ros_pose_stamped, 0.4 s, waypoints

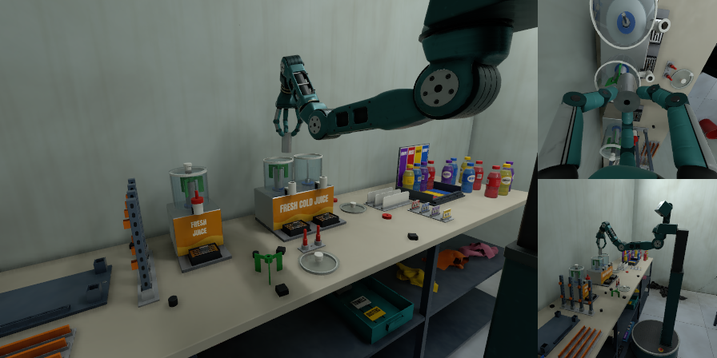R 667 -6 389, 3 2 -100, -92 40 -2, 32, tips 0 -24 152, 21 12 153, -21 12 152. Base. Camera -184 528 452, 86 -45 -24, -47 -88 -4
pose: {position: {x: 0.6672, y: -0.0057, z: 0.3888}, orientation: {x: -0.550, y: 0.835, z: 0.001, w: 0.019}}
gripper: {position: 0.0321}
thumb: {thumb_x: 0.0000, thumb_y: -0.0245, thumb_z: 0.1517}
index: {index_x: 0.0211, index_y: 0.0122, index_z: 0.1525}
middle: {middle_x: -0.0211, middle_y: 0.0122, middle_z: 0.1523}
base: {forward: 0.0000, left: 0.0000, turn_left: 0.000}

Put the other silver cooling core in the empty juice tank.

pose: {position: {x: 0.6851, y: -0.1019, z: 0.3744}, orientation: {x: -0.515, y: 0.857, z: 0.000, w: 0.005}}
gripper: {position: 0.0171}
thumb: {thumb_x: 0.0000, thumb_y: -0.0098, thumb_z: 0.1455}
index: {index_x: 0.0006, index_y: 0.0007, index_z: 0.1421}
middle: {middle_x: -0.0007, middle_y: 0.0003, middle_z: 0.1410}
